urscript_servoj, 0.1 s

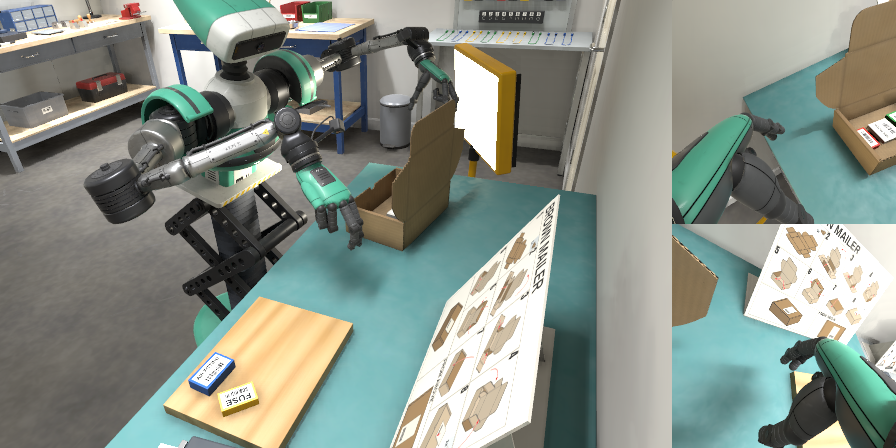R joints 95 66 -69 116 60 -88 64, 546 -268 129, 2 0 -100, 95 -30 2, 81, tips 15 -1 124, 24 94 125, 7 94 125, -10 40 66, -21 39 59. L joints 40 93 -11 113 108 -62 27, 486 311 187, -2 -43 -90, -100 7 -1, 96, tips 15 12 123, 24 -106 124, 6 -106 125, -10 -40 66, -21 -39 60. Torso joints 188. Base. Camera 971 -897 616, -48 70 -53, 84 54 -5
servoj([1.6575, 1.1441, -1.2050, 2.0183, 1.0426, -1.5385, 1.1106]) # right
rq_move(41) # right
set_thumb([0.015, -0.001, 0.124]) # right
set_index([0.024, 0.094, 0.125]) # right
set_middle([0.007, 0.094, 0.125]) # right
set_ring([-0.010, 0.040, 0.066]) # right
set_little([-0.021, 0.039, 0.059]) # right
servoj([0.6990, 1.6265, -0.1887, 1.9744, 1.8786, -1.0811, 0.4730]) # left
rq_move(0) # left
set_thumb([0.015, 0.012, 0.123]) # left
set_index([0.024, -0.106, 0.124]) # left
set_middle([0.006, -0.106, 0.125]) # left
set_ring([-0.010, -0.040, 0.066]) # left
set_little([-0.021, -0.039, 0.060]) # left
set_torso([0.188])
set_base([0.000, 0.000, 0.0000])

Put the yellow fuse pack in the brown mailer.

servoj([1.6259, 1.2540, -1.1779, 1.9638, 1.0618, -1.4745, 1.0202]) # right
rq_move(40) # right
set_middle([0.006, 0.094, 0.125]) # right
set_ring([-0.010, 0.041, 0.065]) # right
set_little([-0.021, 0.039, 0.060]) # right
servoj([0.6980, 1.6234, -0.1868, 1.9744, 1.8752, -1.0837, 0.4743]) # left
set_thumb([0.016, 0.013, 0.123]) # left
set_index([0.023, -0.106, 0.124]) # left
set_base([0.000, 0.000, -0.0001])
